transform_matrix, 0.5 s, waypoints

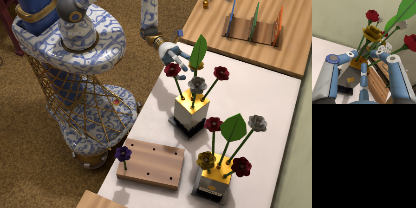R 537 72 237, 93 -36 3, -36 -93 11, 34, tips 0 -26 147, 22 12 147, -21 12 147. Base. Camera 901 -631 1239, -31 44 -84, 82 58 0
matrix: 0.009 -0.357 0.934 0.537 0.119 -0.927 -0.356 0.072 0.993 0.115 0.035 0.237; gripper: 0.034; thumb: 0.000 -0.026 0.147; index: 0.022 0.012 0.147; middle: -0.021 0.012 0.147
base: 0.000 0.000 0.000

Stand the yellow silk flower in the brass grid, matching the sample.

matrix: 0.008 -0.360 0.933 0.457 0.120 -0.926 -0.358 0.101 0.993 0.115 0.036 0.260; gripper: 0.044; thumb: 0.000 -0.029 0.147; index: 0.026 0.015 0.147; middle: -0.025 0.014 0.147
